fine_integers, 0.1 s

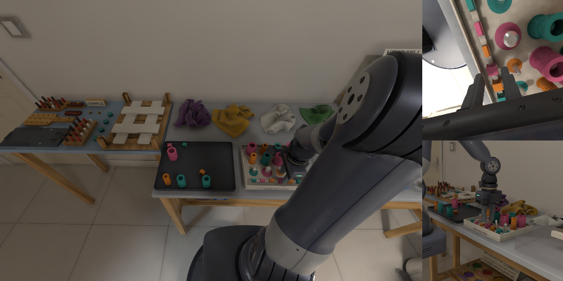R 340 -127 871, 0 0 -100, 100 -2 0, 30. Base. Head 0 50. Camera 18 153 1472, 64 0 -77, 0 -100 0
34039,-12673,87054,-22374,-22039,-55,2985,0,0,0,-7,8765

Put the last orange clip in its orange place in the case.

34158,-11470,90131,-21985,-22425,-52,3537,-4,-19,3,-5,8767
